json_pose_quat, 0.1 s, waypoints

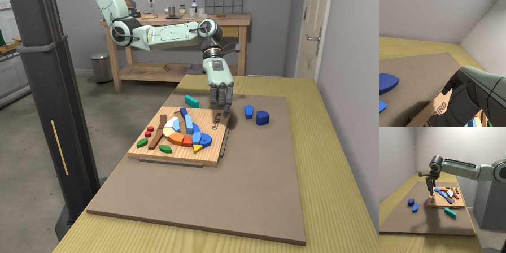R 550 -369 93, -2 -3 -100, 7 -100 3, 36, tips 20 18 149, 20 94 150, 8 53 89, -13 49 80. Base. Camera 390 -1269 509, 5 88 -47, 100 -7 -4
{"arm": {"position": [0.550, -0.369, 0.093], "rotation": [0.015, 0.999, 0.036, -0.011], "gripper": 0.036, "thumb": [0.020, 0.018, 0.149], "index": [0.020, 0.094, 0.150], "middle": [0.008, 0.053, 0.089], "ring": [-0.013, 0.049, 0.080]}, "base": [0.000, 0.000, 0.000]}

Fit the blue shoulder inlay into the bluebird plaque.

{"arm": {"position": [0.558, -0.368, 0.092], "rotation": [0.016, 0.997, 0.076, -0.020], "gripper": 0.035, "index": [0.019, 0.093, 0.150], "middle": [0.008, 0.053, 0.090], "ring": [-0.013, 0.049, 0.079]}}
